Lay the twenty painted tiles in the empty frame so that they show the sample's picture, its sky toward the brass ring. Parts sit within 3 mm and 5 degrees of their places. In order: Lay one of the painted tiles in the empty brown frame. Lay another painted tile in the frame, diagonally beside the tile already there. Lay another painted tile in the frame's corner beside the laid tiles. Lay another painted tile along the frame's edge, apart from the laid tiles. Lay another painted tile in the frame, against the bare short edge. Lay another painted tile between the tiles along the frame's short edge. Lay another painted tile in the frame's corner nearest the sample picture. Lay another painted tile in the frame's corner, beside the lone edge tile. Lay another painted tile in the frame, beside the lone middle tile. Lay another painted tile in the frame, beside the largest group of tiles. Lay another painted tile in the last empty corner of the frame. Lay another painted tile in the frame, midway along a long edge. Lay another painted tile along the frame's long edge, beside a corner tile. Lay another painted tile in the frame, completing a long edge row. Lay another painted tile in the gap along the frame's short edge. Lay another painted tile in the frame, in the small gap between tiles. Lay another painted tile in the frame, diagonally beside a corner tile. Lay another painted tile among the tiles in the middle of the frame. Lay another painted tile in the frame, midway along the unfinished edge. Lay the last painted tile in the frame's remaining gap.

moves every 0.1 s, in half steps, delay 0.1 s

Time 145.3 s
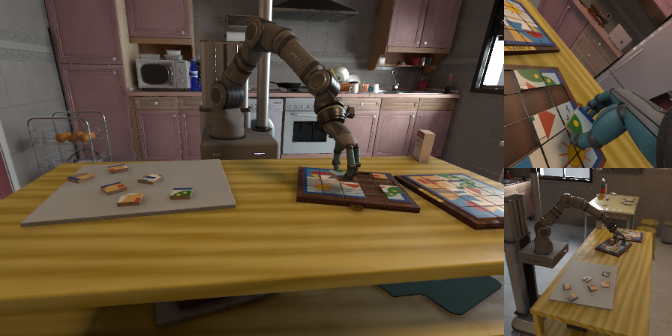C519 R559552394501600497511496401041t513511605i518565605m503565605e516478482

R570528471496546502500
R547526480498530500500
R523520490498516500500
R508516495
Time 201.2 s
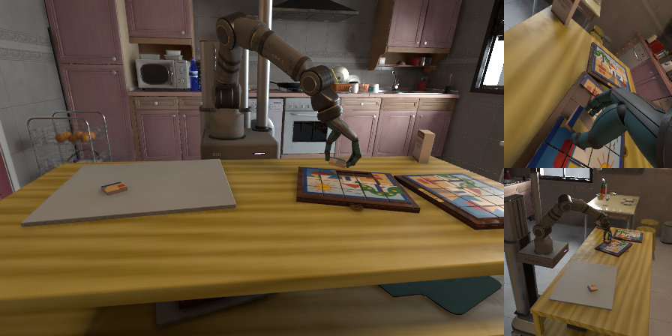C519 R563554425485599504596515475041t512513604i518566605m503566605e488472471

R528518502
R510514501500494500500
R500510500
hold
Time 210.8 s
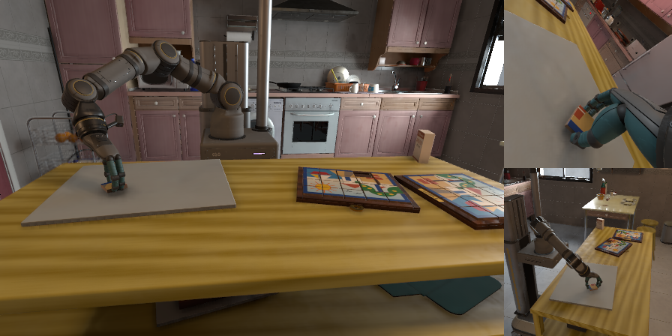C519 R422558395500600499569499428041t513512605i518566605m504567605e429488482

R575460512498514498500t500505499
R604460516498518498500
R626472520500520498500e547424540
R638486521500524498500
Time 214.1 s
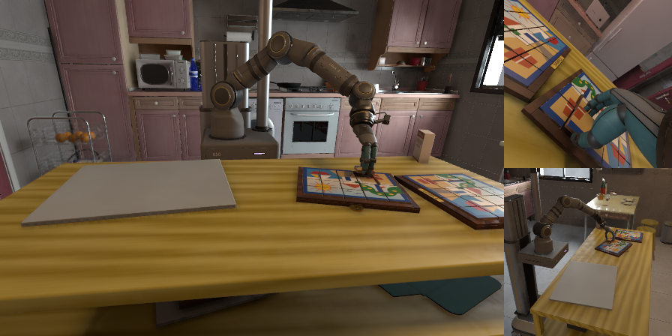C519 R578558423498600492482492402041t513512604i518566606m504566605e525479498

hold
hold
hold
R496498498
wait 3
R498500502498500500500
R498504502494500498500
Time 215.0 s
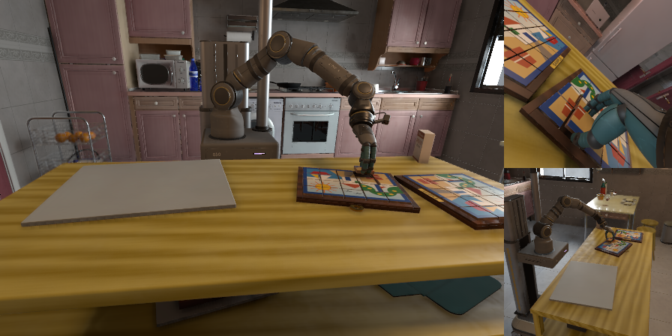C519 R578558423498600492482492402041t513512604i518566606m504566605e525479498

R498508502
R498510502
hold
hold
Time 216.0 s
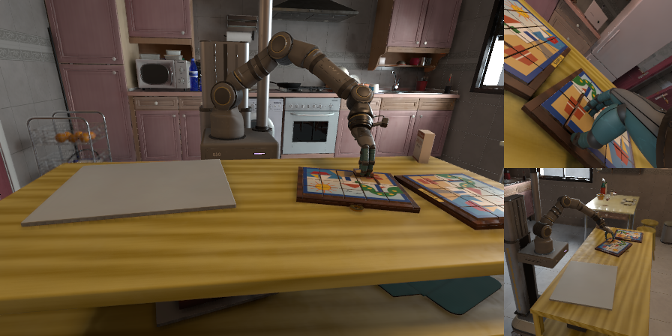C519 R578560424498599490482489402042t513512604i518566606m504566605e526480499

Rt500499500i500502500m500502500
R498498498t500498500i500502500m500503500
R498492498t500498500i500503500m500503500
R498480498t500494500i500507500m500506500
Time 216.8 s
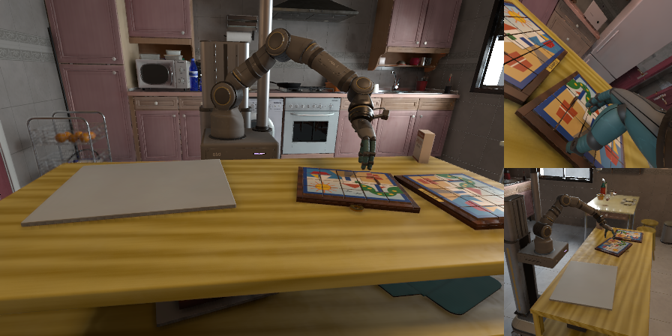C519 R574547423499600495482495402081t512493604i518587605m504586606e521474499

R464430497514500499500
R480460498508500499500
hold
R496496498
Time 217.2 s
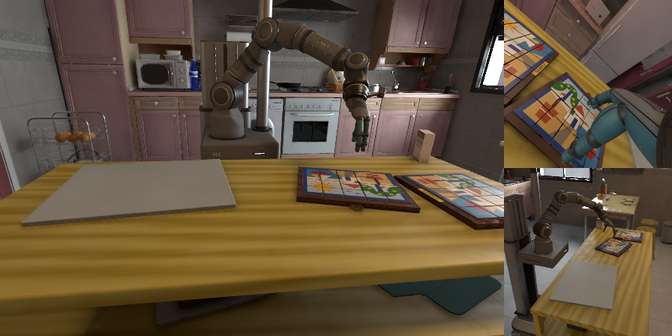C519 R570540423500600500482500402081t512490603i518587605m504590606e515469498

hold
hold
hold
hold
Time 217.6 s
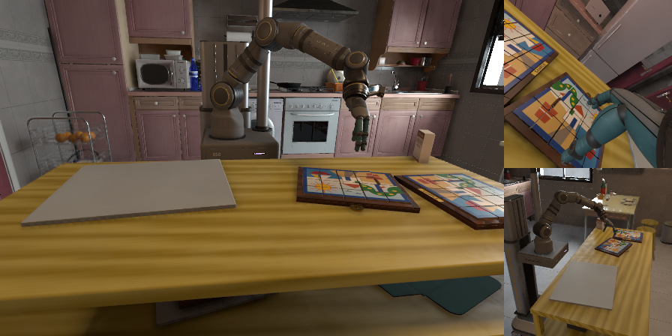C519 R570540423500600500482500402081t512490603i518587605m504590606e515469498

hold
hold
hold
hold
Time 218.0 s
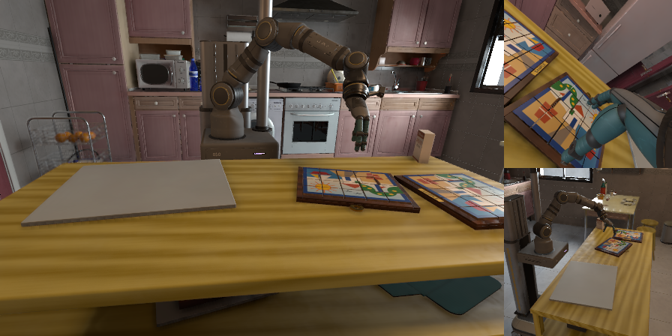C519 R570540423500600500482500402081t512490603i518587605m504590606e515469498

done
